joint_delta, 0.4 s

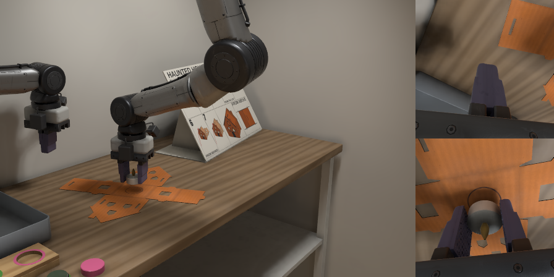R joints -13 21 -33 93 11 -71 70, 237 -192 40, 0 0 -100, -59 -81 -1, 36. L joints 14 7 -58 84 12 -87 20, 336 0 113, 3 5 -100, -58 -81 -5, 0. Torso joints 723. Base. Camera -804 26 455, 89 -36 -29, -37 -93 0

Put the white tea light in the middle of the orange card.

R508488497453497533493494 L500500500500500500500501 B500500500
